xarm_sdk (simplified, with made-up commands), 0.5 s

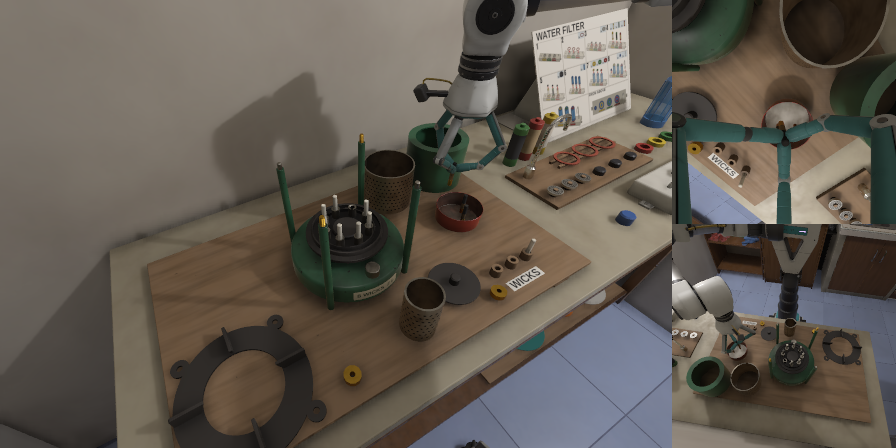R 553 -174 923, 0 0 -100, 33 -94 0, 3, tips 0 -7 167, 7 5 168, -6 4 167. Camera 182 271 1322, 65 -32 -69, -48 -88 -5
arm.set_servo_cartesian([553.5, -173.6, 922.7, 179.9, -0.2, 19.4])
arm.set_gripper_position(12)
arm.move_thumb(0.0, -7.3, 166.7)
arm.move_index(7.3, 4.6, 167.5)
arm.move_middle(-6.1, 3.7, 166.7)

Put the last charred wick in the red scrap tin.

arm.set_servo_cartesian([551.4, -185.5, 914.6, 180.0, -0.2, 18.1])
arm.set_gripper_position(0)
arm.move_thumb(0.0, 0.1, 163.3)
arm.move_index(-5.8, -4.3, 158.2)
arm.move_middle(5.8, -2.2, 158.7)
